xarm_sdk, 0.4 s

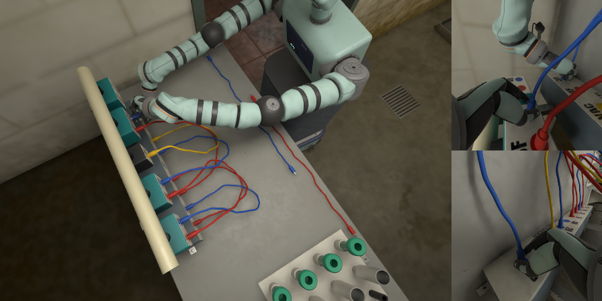R 793 -69 53, 68 -24 -69, -7 92 -39, 6, tips 16 26 104, 15 51 105, 6 38 53. L 798 19 201, 66 -2 -75, -8 99 -10, 5, tips 17 -27 104, 15 -51 106, 6 -38 52. Base. Camera 672 494 912, -13 -31 -94, -90 43 -2
right.set_servo_cartesian([792.8, -69.0, 52.7, -150.4, 37.4, -156.6])
right.set_gripper_position(60)
right.move_thumb(16.4, 26.0, 103.7)
right.move_index(14.6, 50.8, 105.0)
right.move_middle(5.5, 37.8, 52.6)
left.set_servo_cartesian([797.9, 18.9, 201.3, -172.4, 40.7, -170.4])
left.set_gripper_position(54)
left.move_thumb(16.7, -26.9, 103.9)
left.move_index(14.5, -50.9, 105.7)
left.move_middle(5.7, -38.2, 52.5)
base.move(0.0, 0.0, 0.0)

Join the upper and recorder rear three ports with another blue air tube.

right.set_servo_cartesian([772.1, -70.9, 51.6, -149.6, 39.6, -155.2])
right.set_gripper_position(73)
right.move_thumb(16.4, 25.0, 103.7)
right.move_index(14.9, 52.1, 104.9)
left.set_servo_cartesian([778.4, 19.0, 202.8, -172.4, 43.4, -170.4])
left.set_gripper_position(99)
left.move_thumb(16.8, -23.8, 104.0)
left.move_index(13.4, -54.2, 105.7)
left.move_middle(5.7, -38.3, 52.4)
base.move(0.2, 0.0, 0.0)
